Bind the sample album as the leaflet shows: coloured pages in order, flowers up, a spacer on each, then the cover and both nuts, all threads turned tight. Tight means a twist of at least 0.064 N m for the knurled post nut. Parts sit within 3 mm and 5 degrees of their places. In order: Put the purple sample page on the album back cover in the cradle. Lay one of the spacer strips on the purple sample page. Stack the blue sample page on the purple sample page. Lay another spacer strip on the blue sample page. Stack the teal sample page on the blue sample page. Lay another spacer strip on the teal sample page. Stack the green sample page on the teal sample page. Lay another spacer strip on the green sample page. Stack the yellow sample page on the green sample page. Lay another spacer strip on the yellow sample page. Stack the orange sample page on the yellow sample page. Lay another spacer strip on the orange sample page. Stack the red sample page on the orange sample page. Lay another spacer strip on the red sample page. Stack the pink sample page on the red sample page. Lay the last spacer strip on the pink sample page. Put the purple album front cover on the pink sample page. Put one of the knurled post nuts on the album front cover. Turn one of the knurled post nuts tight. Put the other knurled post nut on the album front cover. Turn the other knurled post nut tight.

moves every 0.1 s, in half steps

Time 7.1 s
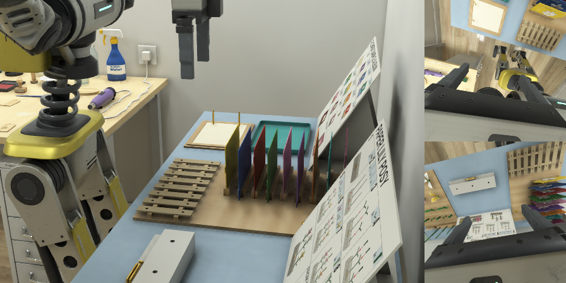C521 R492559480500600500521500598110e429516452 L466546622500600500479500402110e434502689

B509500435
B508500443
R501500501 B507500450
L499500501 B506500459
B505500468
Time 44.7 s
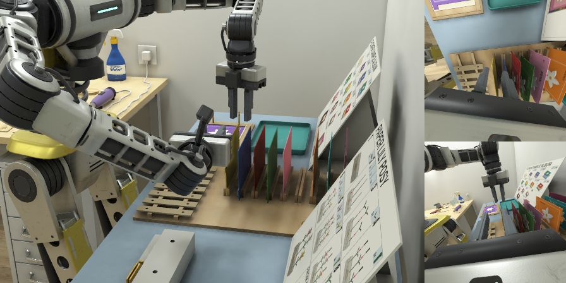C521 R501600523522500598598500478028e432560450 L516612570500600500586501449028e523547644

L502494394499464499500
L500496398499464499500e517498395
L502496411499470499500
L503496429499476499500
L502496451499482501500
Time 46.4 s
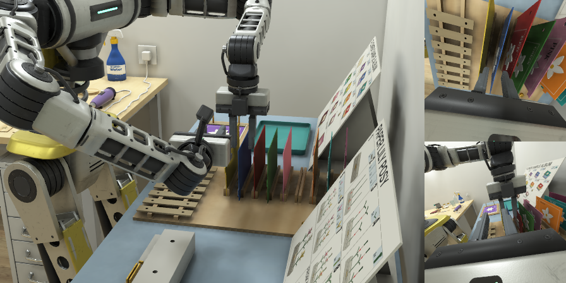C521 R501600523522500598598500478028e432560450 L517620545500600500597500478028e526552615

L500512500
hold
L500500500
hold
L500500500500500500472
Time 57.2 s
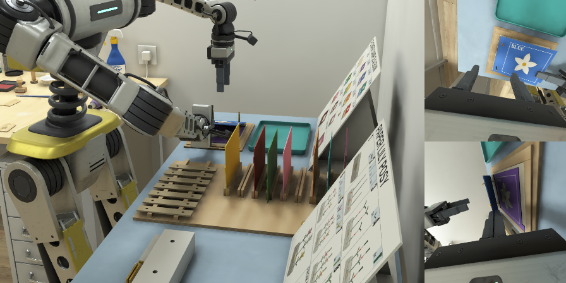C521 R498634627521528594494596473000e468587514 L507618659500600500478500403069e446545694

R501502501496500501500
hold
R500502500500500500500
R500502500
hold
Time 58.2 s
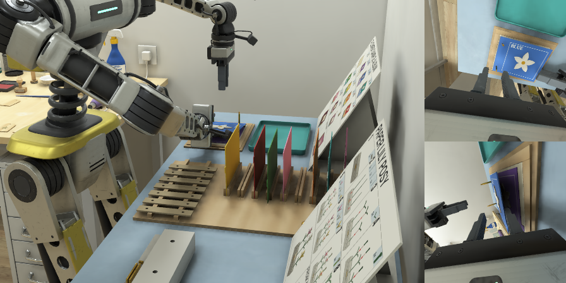C521 R498635627520529593493596471050e468586514 L507618659500600500478500403028e446545694

R500500500500500500500
hold
R500500497
R494498489
R490496476
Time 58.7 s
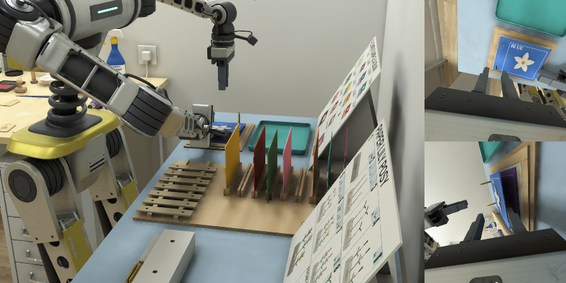C521 R497634626520530593493596471050e468587513 L507618659500600500478500403028e446545694

R480494457
R475482449
R472450457500500497500
R475424469500498492500 L500500497
R480422463499496479500e463516443 L500502489
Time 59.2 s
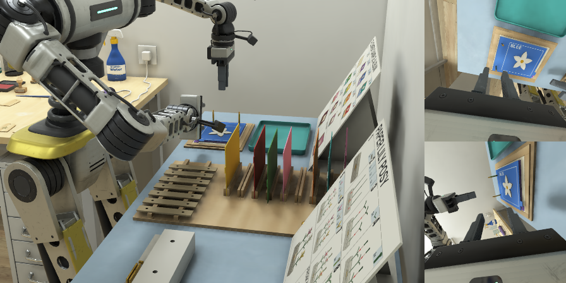C521 R491622615521529593498596471050e460592497 L507618659500600500478500402028e447545694

R489432455499494467500e471502445 L502506473
R495446452499494462500e480490449 L503510452
R497454455499494462500 L502516431
R497460455499494462500 L503522412
R497460455499494462500 L503524398
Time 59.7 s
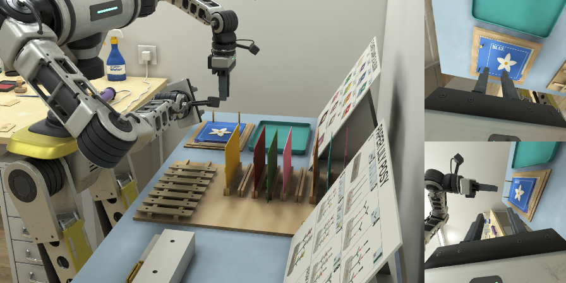C521 R489609602526523594532590469050e454590483 L508622642500600500478500402028e459546694

R497462452496494462500 L499524391
R499462448496494462500 L492524390
R500466443499494462500 L484522390
R503470441499494462500 L476520391
R506476432499494462500 L469518392499500499500e621514420
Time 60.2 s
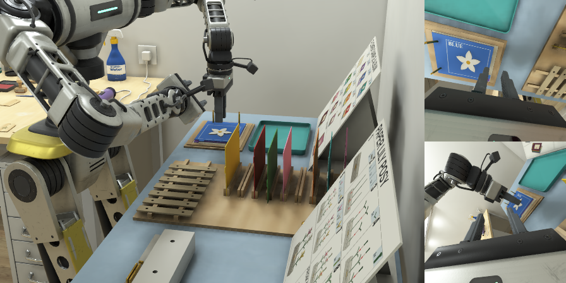C521 R489600587528516595563571470050e451579469 L503628613499600500478500403028e493549682

R510480422497494460500 L464518395e615516400
R515490410497494460500 L462516397
R517498401497494463500 L459518397
R520504393497494463500e465444459 L459520397
R523504390497494463500e463454466 L459520402
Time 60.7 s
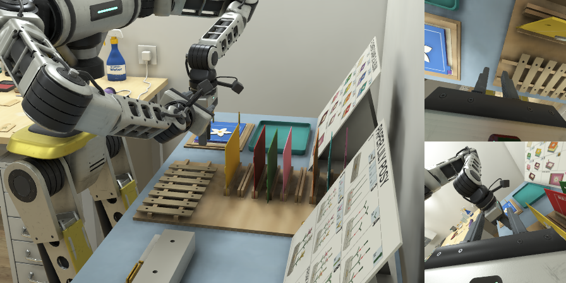C521 R494598561527508596585544472050e442563456 L493633585500600500478500403028e519556652

R523504390499494462500e463466472 L462520416
R522506391497494460500 L469518435
R522506391496494462500 L480512457
R520506395496494465500 L489506474
R517504410497494469500 L494502489
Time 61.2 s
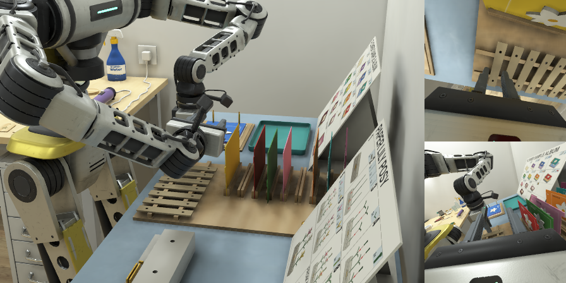C521 R499600532524503597596511476050e433558450 L487637572500600500478500403028e524563632

R514504429499496476500
R510502453500498483500e500500500 L500500500
R506502472501500490500
hold
R503500497500500500500
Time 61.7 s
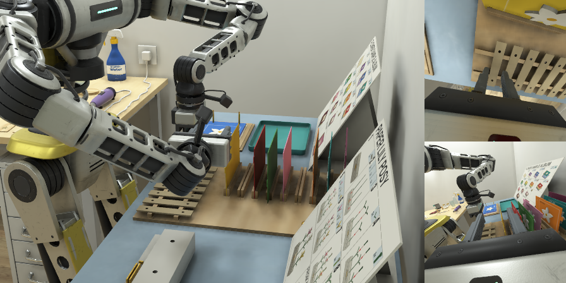C521 R501600523523500597597500477050e432559450 L487637572500600500478500403028e524563631

hold
hold
hold
L500506500
L501516501
L501528499
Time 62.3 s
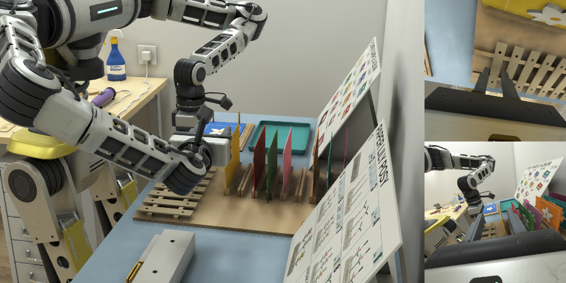C521 R501600523523500597597501477050e432559450 L487639572500600500478500403028e524564631

L501534499
L500530500
L501520501
L500510500
hold
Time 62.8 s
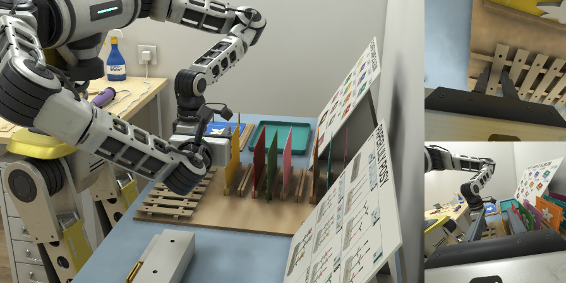C521 R501600523523500597597501477050e432559450 L487645572500600500478500403028e523567631

hold
hold
L500500500500500500472
hold
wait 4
L501496501
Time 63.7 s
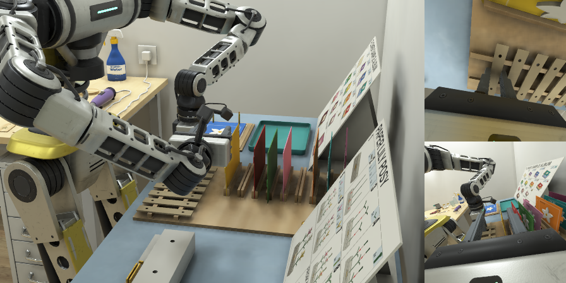C521 R501600523523500597597501477050e432559450 L487645572500600500478500403021e523567631

L501486507
L506476520
L514468537
L525466560
L534470582e477450602
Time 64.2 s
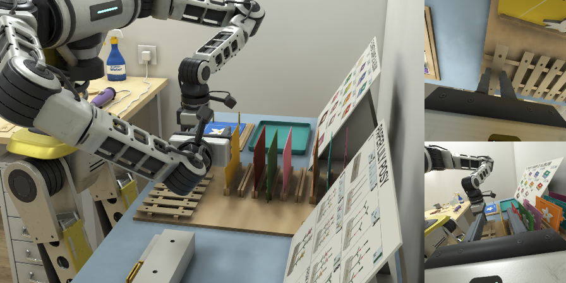C521 R501600523523500597597501477050e432559450 L490638580500600500478500403021e522562641

L539474596
L541476601
L538480603
L533486608
L529490609
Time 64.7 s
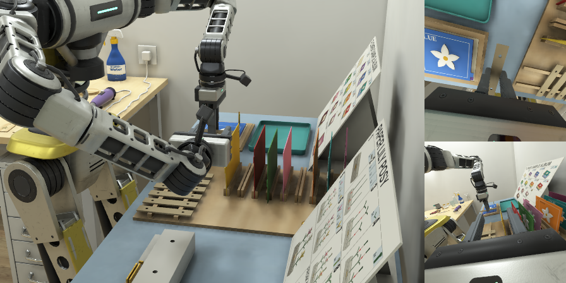C521 R501600523523500597597501477050e432559450 L500632606500600499478499403021e503550674

L524494612
L519498613
L518500612
L515500612503500500500e388492535
L516500610e397494526
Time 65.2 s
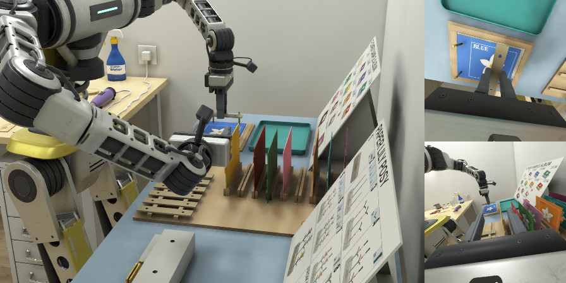C521 R501600523523500597597501477050e432559450 L506631636500600500478500402021e471547692

L514500602
L512500586
L508506562
L505512534
L503514511
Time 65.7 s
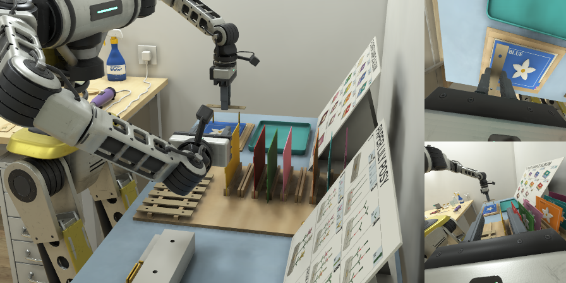C521 R501600523523500597597501477050e432559450 L509633656500600500478500403021e457545694

L501508501
L500502500
hold
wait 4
L503500500
L503502500
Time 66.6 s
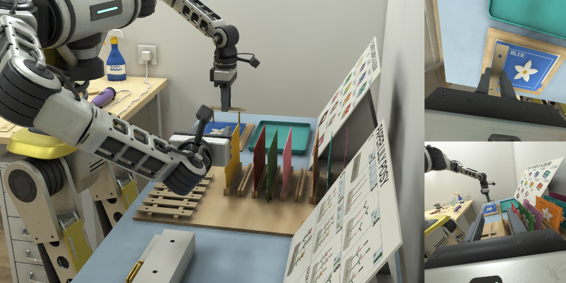C521 R501600523523500597597501477050e432559450 L509634656500600500478500403021e458545694

L503504500
L500506500
L500510500
L500512500
L500512500
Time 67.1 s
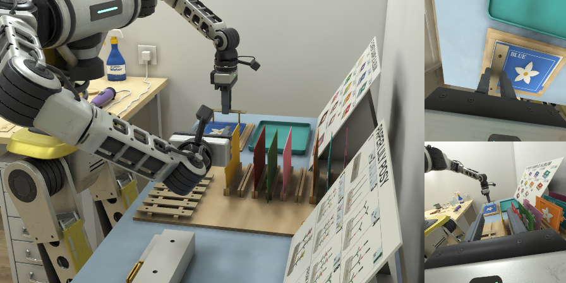C521 R501600523523500597597501477050e432559450 L509636656500600500478500403021e460545694

L500510500
L500508500e501504501
L500506500e501504501
L500504500e501502501
Le501500501
